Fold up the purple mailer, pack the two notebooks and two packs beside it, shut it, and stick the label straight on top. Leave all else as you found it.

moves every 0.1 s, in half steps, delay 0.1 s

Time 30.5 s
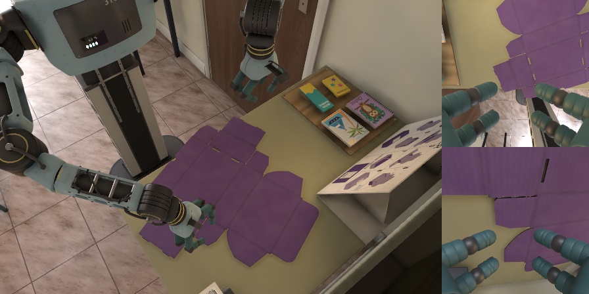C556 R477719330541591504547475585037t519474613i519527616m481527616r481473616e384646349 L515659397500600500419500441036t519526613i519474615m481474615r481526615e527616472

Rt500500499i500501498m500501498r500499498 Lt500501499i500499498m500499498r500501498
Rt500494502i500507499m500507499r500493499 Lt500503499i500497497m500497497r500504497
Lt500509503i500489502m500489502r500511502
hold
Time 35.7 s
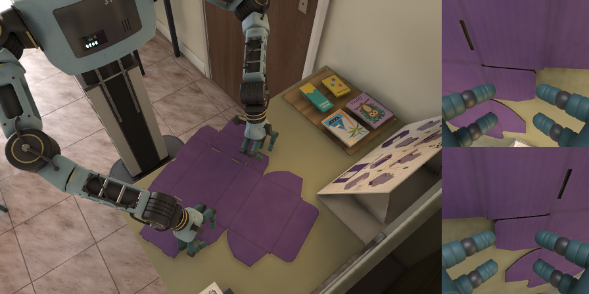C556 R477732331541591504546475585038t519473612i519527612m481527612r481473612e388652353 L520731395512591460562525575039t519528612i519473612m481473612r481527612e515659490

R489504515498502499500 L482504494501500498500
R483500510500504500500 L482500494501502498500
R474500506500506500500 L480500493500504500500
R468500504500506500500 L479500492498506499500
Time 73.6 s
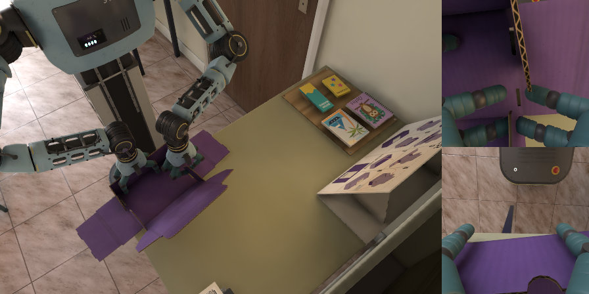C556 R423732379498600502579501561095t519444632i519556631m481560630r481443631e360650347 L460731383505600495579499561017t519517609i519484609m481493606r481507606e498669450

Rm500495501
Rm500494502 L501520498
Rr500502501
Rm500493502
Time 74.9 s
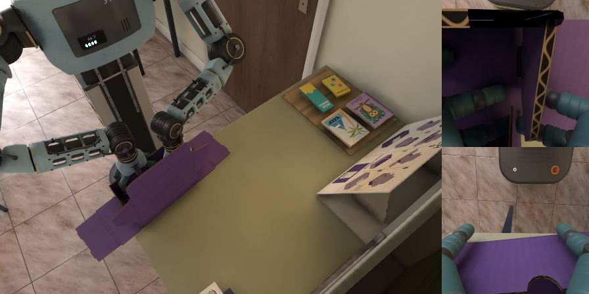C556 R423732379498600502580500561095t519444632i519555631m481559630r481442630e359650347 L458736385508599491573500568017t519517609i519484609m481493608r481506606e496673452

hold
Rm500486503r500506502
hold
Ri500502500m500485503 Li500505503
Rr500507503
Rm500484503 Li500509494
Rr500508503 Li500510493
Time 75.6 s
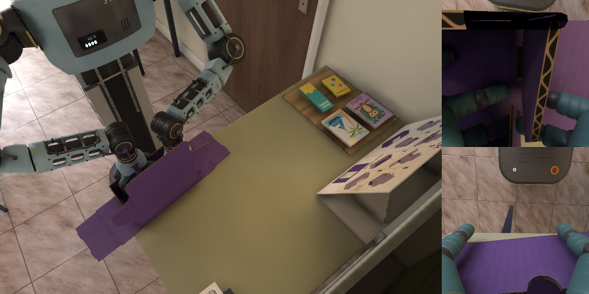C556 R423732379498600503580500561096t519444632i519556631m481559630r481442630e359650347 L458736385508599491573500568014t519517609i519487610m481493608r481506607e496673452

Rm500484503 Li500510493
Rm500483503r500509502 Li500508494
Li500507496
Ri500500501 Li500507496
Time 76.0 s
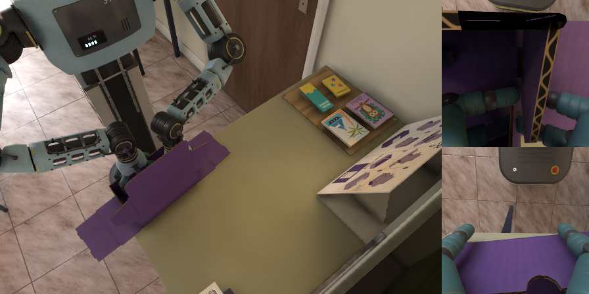C556 R423732379498600502579500561097t519444632i519557631m481558630r481442631e359650347 L458736385508599491573500568003t519517609i519497603m481493608r481506607e496673452

Rm500482503r500510502
Ri500499500 Li500507496
Li500507495
Rm500481503r500511503
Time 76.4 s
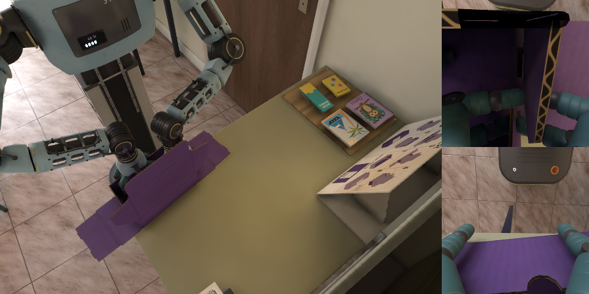C556 R423732379498600503579500561097t519444632i519557632m481558630r481442631e359650347 L458736385508599491573500568000t519517609i519502602m481493608r481506607e496673452

Li500505495
Rr500512503
Rm500481503
R494508498505500504500t500511500i500489500m500482501r500516501 L500508500500500500500
R496492499503498502500m500485501r500514501 L500510500498500496500
R496466499502492501500t500510499i500489498m500486500 L501512498496500495500
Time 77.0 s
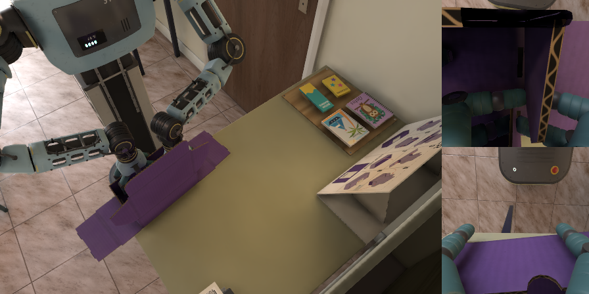C556 R423732379498600503579500561092t519446632i519554631m481557631r481443631e359650347 L458736385508599491573500568000t519518609i519503601m481493608r481506607e496673452

R497434498498484499500t500510489i500489489m500487492r500512494 L501514498495500496500
R491400491498482496500t500513484i500486484m500487485r500511487 L500516500495500496500
R484378478501486496500t500515483i500485483m500485482r500516482e454434481
R467388451507492490500t500507491i500491490m500488486r500514485e414428492
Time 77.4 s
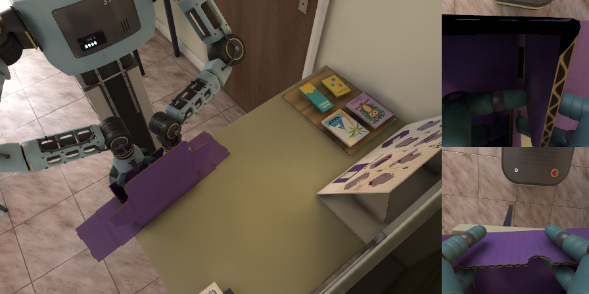C556 R422724378498600502575500566060t519462623i519539624m481539625r481459627e357646345 L458736384511599489573499568000t519518608i519504600m481493608r481506607e495673452

R445424416516496482500t500505495i500495494m500495494r500505494e369430513
R428464388524500473500i500497497m500497497r500504496e344438537
R419492370528500468500t500504498i500495498m500497499r500503499
R415506362528502466500t500501499i500499499m500499499r500502498
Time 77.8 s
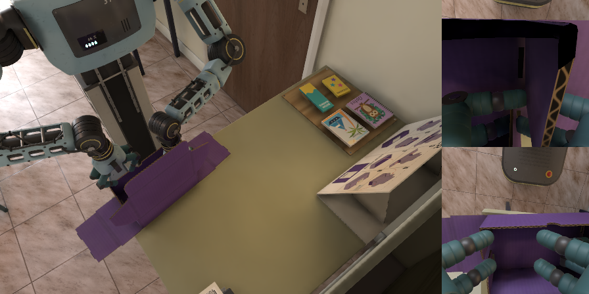C556 R415710367507599509572489568041t519471613i519529613m481528613r481470614e340635346 L458736384511599489573499568000t519518608i519504600m481493608r481506607e495673452

R416516360529502464500t500503499i500495498m500495498r500505498
R419532364530502462500t500499500i500501500m500501500r500500499
R425552369531500461500m500501500
R434576380530500462500
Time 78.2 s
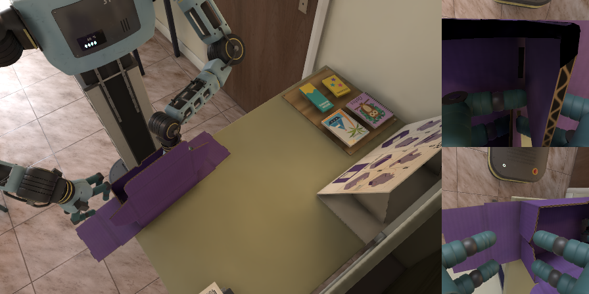C556 R403712346525593527568464563035t519474612i519525611m481525612r481474612e323630354 L458736384511599489573499568000t519518608i519504600m481493608r481506607e495673452

R447596400526500464500
R464610427519502474500
R481614461510502483500
R508596499e551556490
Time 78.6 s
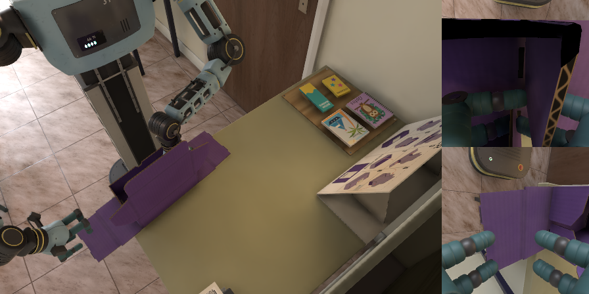C556 R393725329542581541559441555038t519472612i519527612m481527612r481473612e328637352 L458736384511599489573499568000t519518608i519504600m481493608r481506607e495673452

R538562535e531530495
R554522552496500505500e511502495
R551484549491500509500e490476497
R539456538488500513500
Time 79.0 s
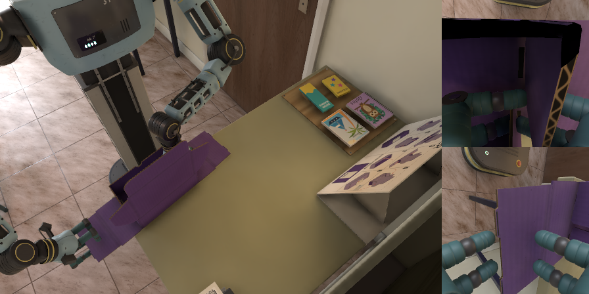C556 R397737330545579542558438554038t519472612i519527612m481527612r481473612e334644351 L458736384511599489573499568000t519518608i519504600m481493608r481506607e495673452

R530438530488500513500
R527430527489500512500
R527426527
R530426530496498505500
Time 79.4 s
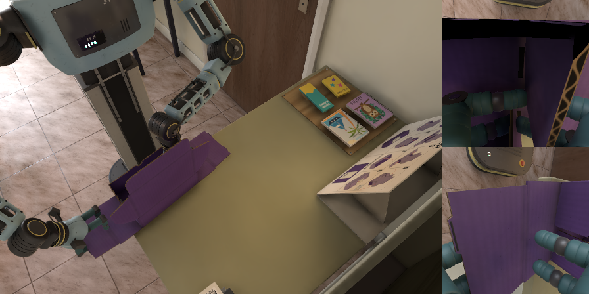C556 R402729336539584537562446557039t519472612i519527612m481527612r481473612e330638351 L458736384511599489573499568000t519518608i519504600m481493608r481507607e495673452

R535428533
R543436539
R550444547r500501499
R557454554t500501499
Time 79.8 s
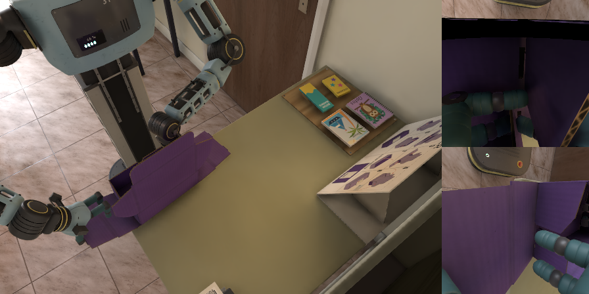C556 R407718340537586535563449559039t519472612i519527612m481527612r481472613e327633352 L458736384511599489573499568000t519518608i519504600m481493608r481507607e495673452

R560462556
R561474559
R562486560e533502482
R554494552
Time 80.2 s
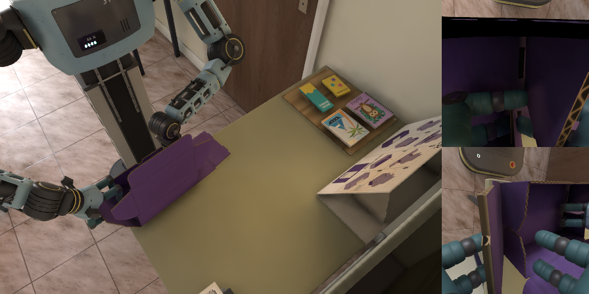C556 R416711349537586535563449559038t519473611i519527612m481527612r481473612e329633350 L458736384511599489573499568000t519518608i519504600m481493608r481507607e495673452

R537496534
R502494504504500495500
R460486463510500490500
R426480431515500483500
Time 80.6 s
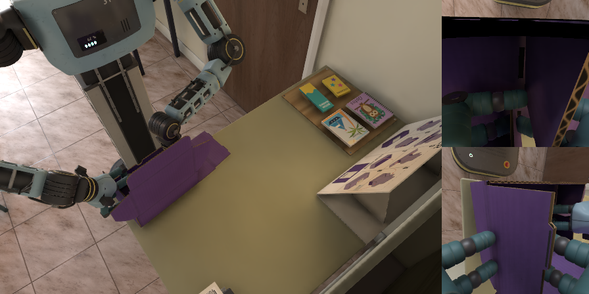C556 R423710355537586536562448559038t519473611i519527612m481527612r481473612e333633348 L458736384511599489573499568000t519518608i519504600m481493608r481507607e495673452

R406476412519500481500
R401490408519500477500
R403512409519500477500
R406542414519500477500
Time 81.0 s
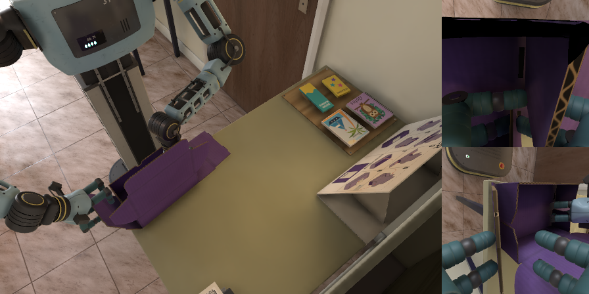C556 R410707343545578543557437553038t519473611i519527612m481527612r481473612e325631353 L458736384511599489573499568000t519518608i519504600m481493608r481507607e495673452

R413566419519500477500
R433566436516500482500
R458546462
R482524484504502495500
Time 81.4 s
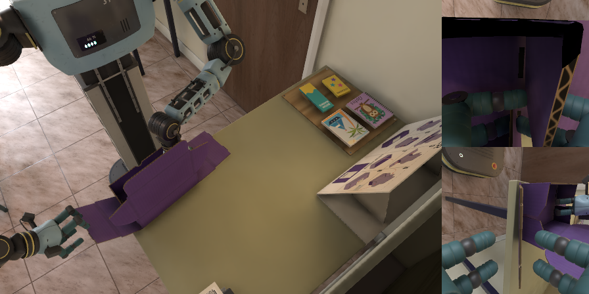C556 R396715330554566552548425545038t519473611i519527612m481527612r481473611e328637352 L458736384511599489573499568000t519518608i519504600m481493608r481507607e495673452

hold
R500502500
hold
hold
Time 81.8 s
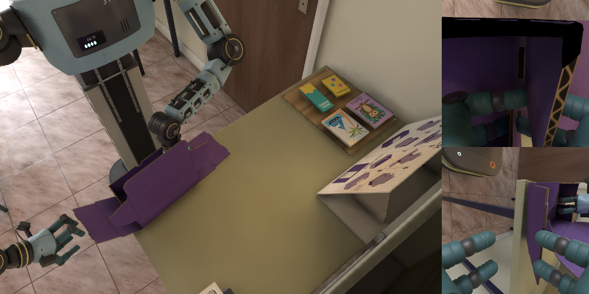C556 R393718327556564552547423544038t519473611i519527612m481527612r481473611e329639352 L458736384511599489573499568000t519518608i519504600m481493608r481507607e495673452

R497508498
R497518498e515506493
R512536511
R530542530
R549514548
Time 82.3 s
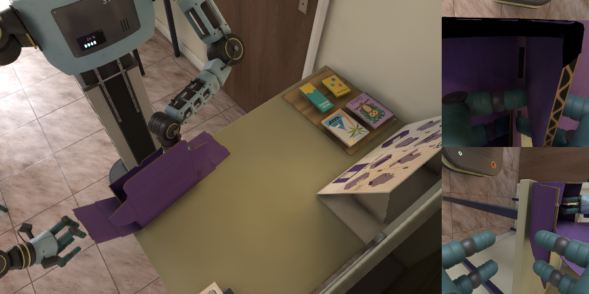C556 R394721328556564552547423544038t519473611i519527612m481527612r481473611e331640352 L458736384511599489573499568000t519518608i519504600m481493608r481507607e495673452

R561478559
R569448565
R574440569
R575448570499500502500
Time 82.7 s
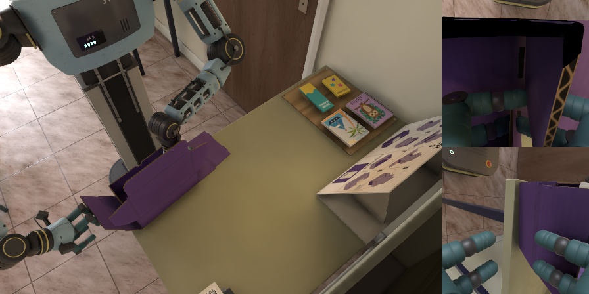C556 R403719337556564552547424544038t519473611i519527612m481527612r481473611e330639352 L458736384511599489573499568000t519518608i519504600m481493608r481507607e495673452

R575462570e498482496
R571480566498500503500m500501500
R562494560494500508500
R550512551482500521500
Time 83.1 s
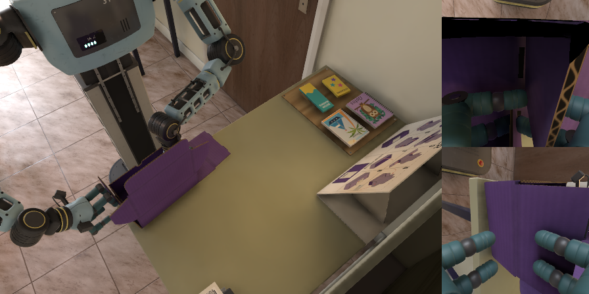C556 R415713347555566551548425545038t519473611i519527612m481527612r481473611e329636352 L458736384511599489573499568000t519518608i519504600m481493608r481507607e495673452

R541522539467500535500
R530532530457498545500i500501500
R525538520451498551500
R515544511451500551500
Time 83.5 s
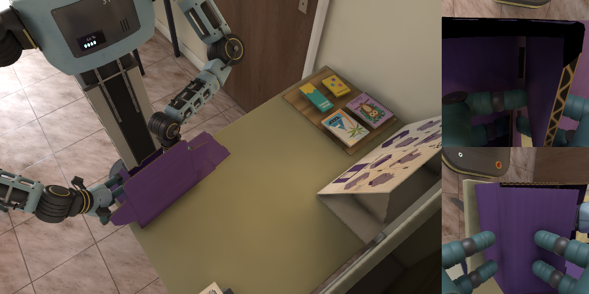C556 R420717353541582540561443556038t519473611i519527611m481526611r481473611e333635349 L458736384511599489573499568000t519518608i519504600m481493608r481507607e495673452

R509550504452500549500m500502501
R503554500455500544500e583504474
R502558497461500541500m500503501
R499560494464500536500
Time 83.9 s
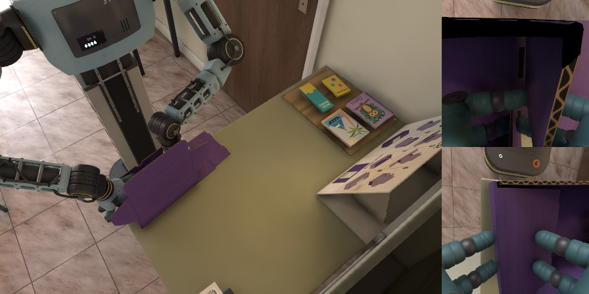C556 R421725354517597517571476566038t519473611i519527612m481527611r481473611e344635345 L458736384511599489573499568000t519518608i519504600m481493608r481507607e495673452

R498558496469502532500m500503501
R497542498478500524500
R498524499m500503501
R498510499494500505500
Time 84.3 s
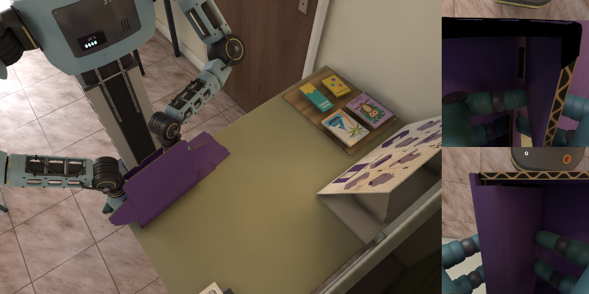C556 R421733353501600502573497568038t519473611i519527611m481527612r481473611e355638343 L458736384511599489573499568000t519518608i519504600m481493608r481507607e495673452

Rm500502501
hold
Ri500501501
Rt500503498i500500501r500503498
R498502499i500500501m500501500
R497502498t500503498i500499500m500499500r500503498
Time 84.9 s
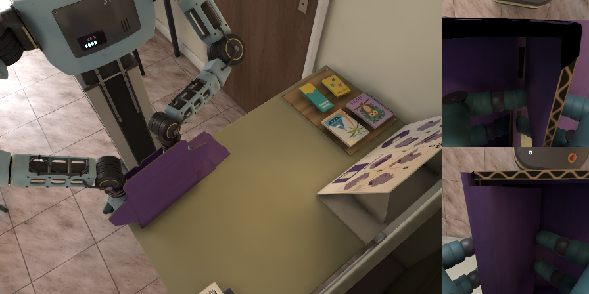C556 R421734353500600501573499568038t519473611i519528612m481528613r481473611e357638343 L458736384511599489573499568000t519518608i519504600m481493608r481507607e495673452

Rt500503499i500500499r500503499
R495502496t500504500r500504500
R495502496t500505500r500505500
R496502495t500500499r500505500
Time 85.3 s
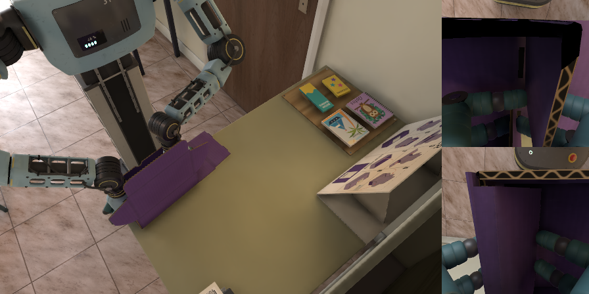C556 R420734353500600501573499568034t519477609i519527612m481528613r481477609e357638343 L458736384511599489573499568000t519518608i519504600m481493608r481507607e495673452

R496502495t500499500r500505500
R495500496t500503499i500496499m500496499r500504498
R495500496t500509496i500487494m500486494r500510493
R495500496t500513491i500479487m500478487r500516487
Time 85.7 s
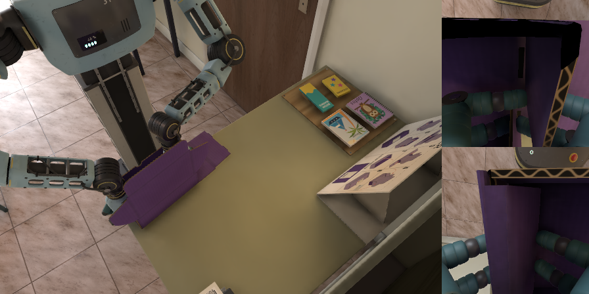C556 R420735352500600501573500568032t519479609i519527612m481528613r481482609e356638343 L458736384511599489573499568000t519518608i519504600m481493608r481507607e495673452

Rt500511492i500479486m500478486r500516487
R497500498t500508494i500484490m500484490r500514490
Rt500510494i500489493m500490492r500515493
R502500501t500511493i500494497m500495496r500513495
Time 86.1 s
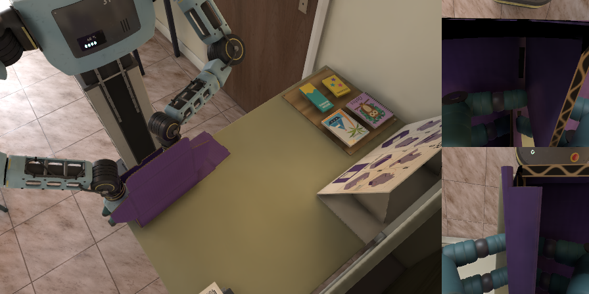C556 R418735351500600501574499568005t519489605i519511603m481511604r481491602e355638343 L458736384512599489573499568000t519518608i519504600m481493608r481507607e495673452

Rt500510494i500494497r500513495
R500500503
R502498504i500492495
Rr500511493
